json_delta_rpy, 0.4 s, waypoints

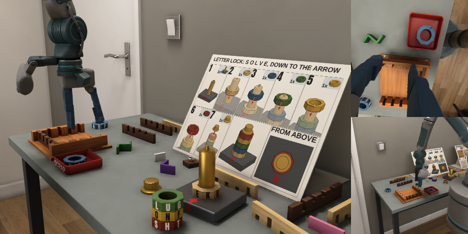R 327 317 87, 0 0 -100, -96 -27 0, 61. Base. Camera 421 -676 340, 18 95 -24, 98 -19 0

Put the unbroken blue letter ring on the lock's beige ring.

{"arm": {"position": {"x": 24.2, "y": 94.5, "z": -0.1}, "rotation": {"roll": 0.1, "pitch": 0.0, "yaw": 25.5}, "grip": 0.72}, "base": {"forward": 0.1, "left": 0.2, "turn_left": 0.0}}
